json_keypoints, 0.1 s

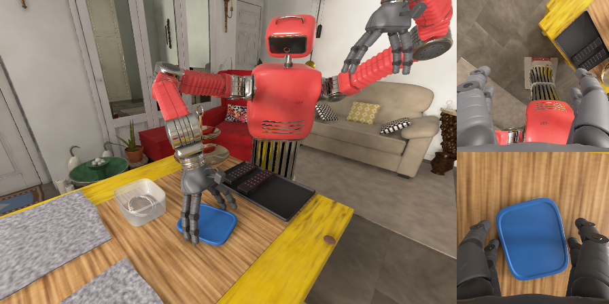R 673 -326 26, 21 27 -94, 77 -63 -1, 126, tips 19 -74 147, 18 74 147, -18 69 149, -18 -69 149. L 479 125 383, 1 0 -100, 0 -100 0, 126, tips 18 74 147, 18 -74 147, -18 -74 147, -18 74 147. Camera 1082 -298 410, -90 3 -43, 3 100 1
{"right": {"points": [647.6, -357.7, 139.2, 616.4, -279.5, 26.8, 729.5, -371.9, 26.0], "thumb": [18.7, -74.0, 146.6], "index": [18.4, 74.0, 146.8], "middle": [-18.4, 69.2, 149.3], "ring": [-18.4, -69.4, 149.3]}, "left": {"points": [478.3, 125.2, 502.6, 478.9, 52.1, 382.7, 479.0, 198.2, 382.6], "thumb": [18.4, 74.0, 146.6], "index": [18.4, -74.1, 146.5], "middle": [-18.4, -74.1, 146.5], "ring": [-18.4, 74.1, 146.5]}}

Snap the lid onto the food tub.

{"right": {"points": [651.7, -353.5, 149.5, 613.2, -284.0, 33.7, 730.3, -371.3, 34.4], "thumb": [18.7, -73.9, 146.7], "index": [18.4, 73.5, 147.0], "middle": [-18.4, 72.9, 147.3], "ring": [-18.4, -73.5, 146.8]}, "left": {"points": [477.9, 125.3, 503.0, 478.6, 52.1, 383.0, 478.7, 198.2, 382.9]}}
